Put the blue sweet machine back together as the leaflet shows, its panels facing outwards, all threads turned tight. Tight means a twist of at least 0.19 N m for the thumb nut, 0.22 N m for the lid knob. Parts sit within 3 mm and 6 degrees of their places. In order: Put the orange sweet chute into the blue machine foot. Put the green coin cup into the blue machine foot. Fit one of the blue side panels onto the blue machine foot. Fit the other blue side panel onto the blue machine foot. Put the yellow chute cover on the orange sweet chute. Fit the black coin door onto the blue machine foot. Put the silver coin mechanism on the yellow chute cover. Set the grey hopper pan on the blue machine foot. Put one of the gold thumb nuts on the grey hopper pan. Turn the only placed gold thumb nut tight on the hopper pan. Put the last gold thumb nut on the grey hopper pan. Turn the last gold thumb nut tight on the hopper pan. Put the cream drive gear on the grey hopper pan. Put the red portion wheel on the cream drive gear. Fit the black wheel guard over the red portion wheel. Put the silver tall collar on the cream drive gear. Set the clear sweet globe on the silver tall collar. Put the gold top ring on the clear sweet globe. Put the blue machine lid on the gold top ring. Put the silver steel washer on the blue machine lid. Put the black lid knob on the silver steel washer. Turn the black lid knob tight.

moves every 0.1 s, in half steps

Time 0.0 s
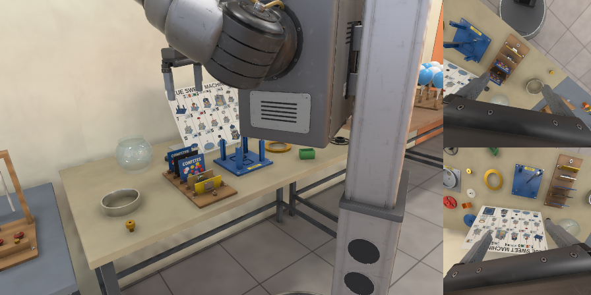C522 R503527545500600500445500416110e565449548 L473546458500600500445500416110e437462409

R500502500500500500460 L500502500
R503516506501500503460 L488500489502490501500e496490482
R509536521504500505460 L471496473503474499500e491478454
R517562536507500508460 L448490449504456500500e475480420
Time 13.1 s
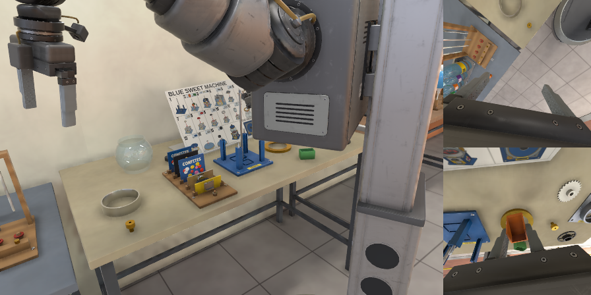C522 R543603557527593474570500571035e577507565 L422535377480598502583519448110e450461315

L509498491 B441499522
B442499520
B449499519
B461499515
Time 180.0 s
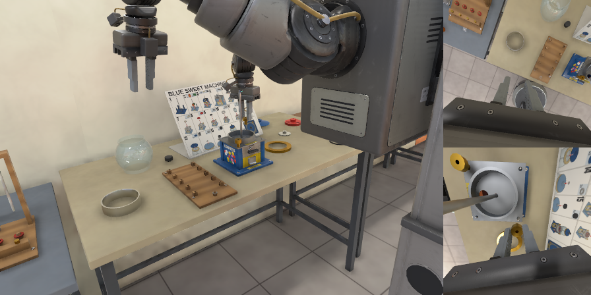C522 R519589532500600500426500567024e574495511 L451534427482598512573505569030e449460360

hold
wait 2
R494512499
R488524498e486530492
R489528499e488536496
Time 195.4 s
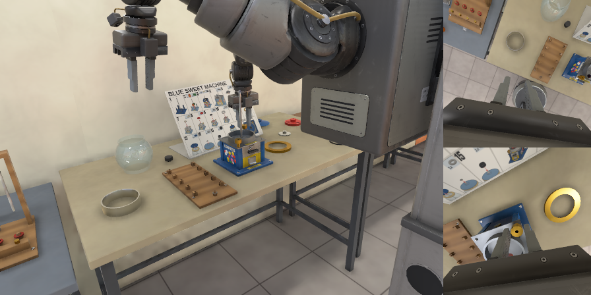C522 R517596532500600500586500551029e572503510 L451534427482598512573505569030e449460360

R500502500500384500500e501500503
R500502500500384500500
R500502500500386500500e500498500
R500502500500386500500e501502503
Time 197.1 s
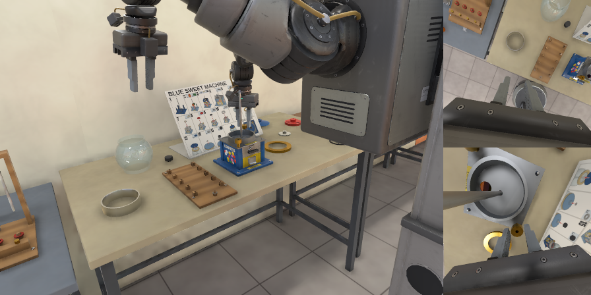C522 R517596532500600500409500541026e572502510 L451534427482598512573505569030e449460360

hold
R500502500500508500500
R500502500500544500500
R500502500500584500500
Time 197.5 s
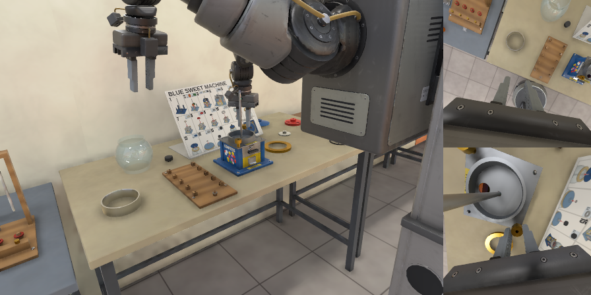C522 R517596532500600500414500550024e572502510 L451534427482598512573505569030e449460360

R500502500500608500500
R500502500500616500500
R500502500499616502500
R500502500499616502500
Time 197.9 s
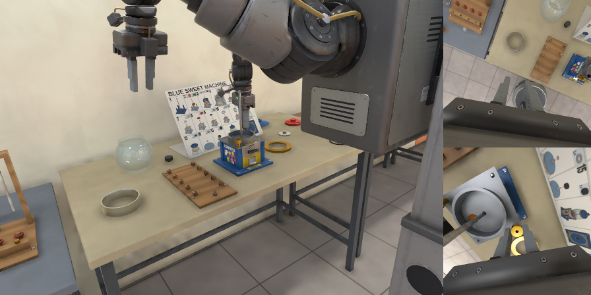C522 R517596532500600500472500596024e572507510 L451534427482598512573505569030e449460360

R500502500500614500500e498514504
R500502500500614500500e497504501
R500502500500616500500e500500500
R500502500500616500500e500496500
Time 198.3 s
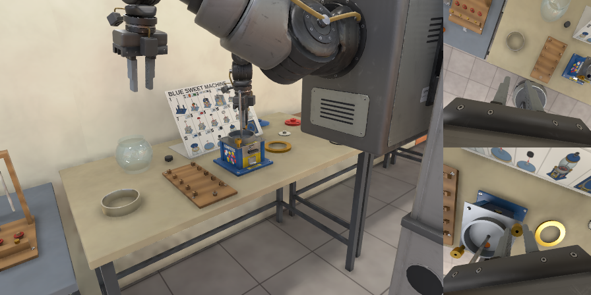C522 R517596532500600500547500588024e572509511 L450534427482598512573505569030e449460360

R500502500500616500500
R500502500500614500500e497502501
R500502500500614500500e498500499
R500502500500614500500e497494501
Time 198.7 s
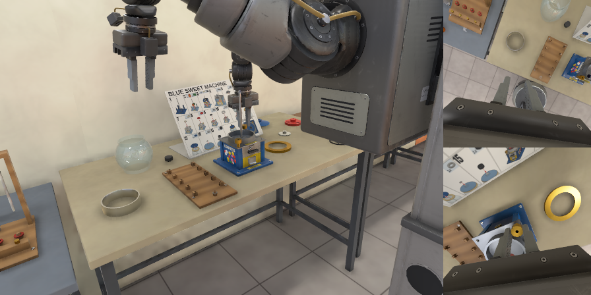C522 R517596531500600500595500530024e572509510 L451534427482598512573505569030e449460360

R502502501500616500500
R502502501500614500500e501502503
R502502501500616500500e502500501
R502502501500616500500e499498502
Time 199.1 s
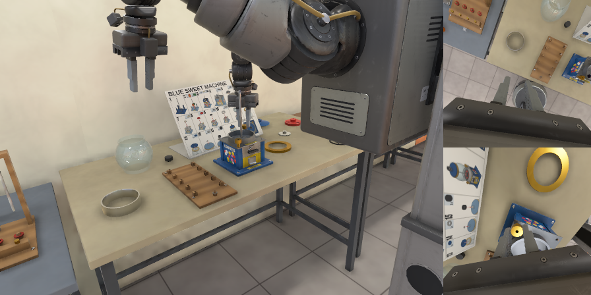C522 R517596532500600500589500454024e572509511 L450534427482598512573505569030e449460360

R502502501500616500500e499502502
R502502501500614500500e501496503
R502502501500616500500e499498502
R502502501500616500500e502500501
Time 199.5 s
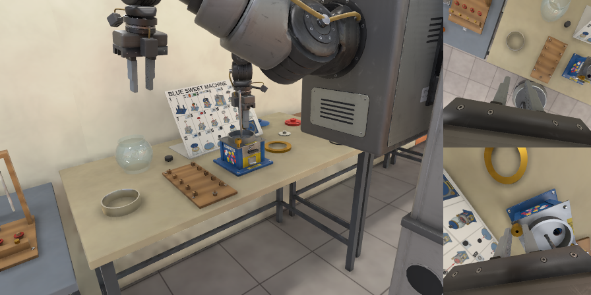C522 R517596532500600500530500405024e572509511 L451534427482598512573505569030e449460360

R502502501500616500500e503500499
R502500501500616500500e499502502
R502500501500614500500e499500502
R502500501500614500500e499500502
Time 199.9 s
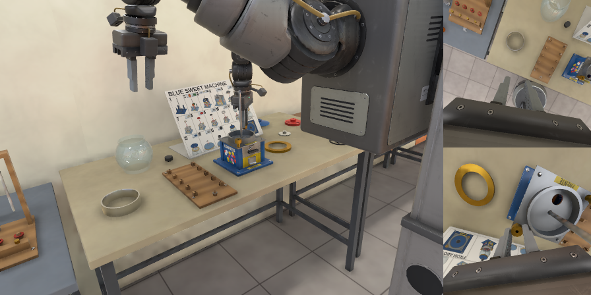C522 R517596532500600500453500411024e572509511 L450534427482598512573505569030e449460360

R503500499500614500500
R501500498500608500500
R501500498500572500500
R501500498500530500500
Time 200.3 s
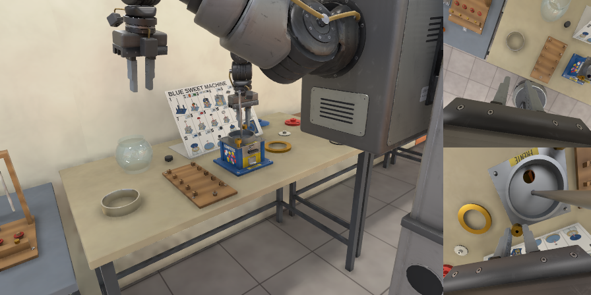C522 R517596532500600500408500460024e572512511 L450534427482598512573505569030e449460360

hold
hold
R503500499500500500510
R503500499500500500506
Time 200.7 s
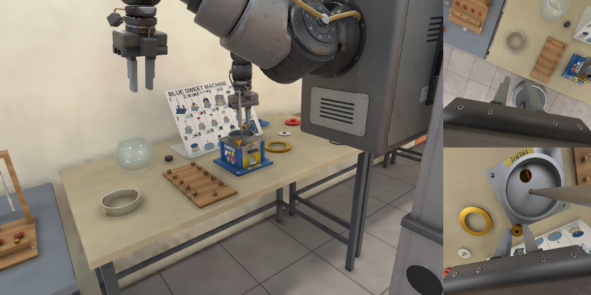C522 R517596532500600500407500463024e572512511 L450534427482598512573505569030e449460360

hold
R500502500
R500502500500492500500
R498502499498456499500
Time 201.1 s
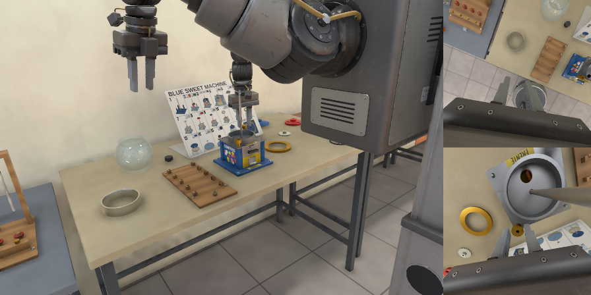C522 R517596532500600500408500462030e572512511 L451534427482598512573505569030e449460360

R500502500500416500500
R500502500500392500500e501472498
R502502501500386500500
R500500500500384500500
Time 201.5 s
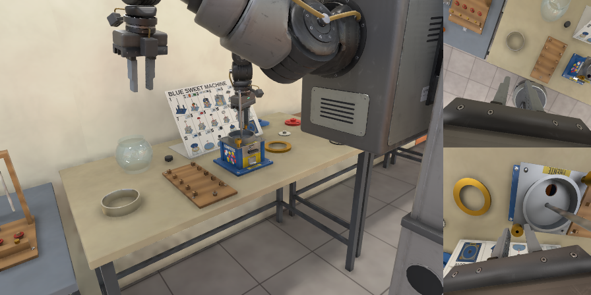C522 R517596532500600500449500414030e572507510 L451534427482598512573505569030e449460360

R500500500500386500500
R500502500500384500500
R500502500500384500500
R500502500500386500500e500492500
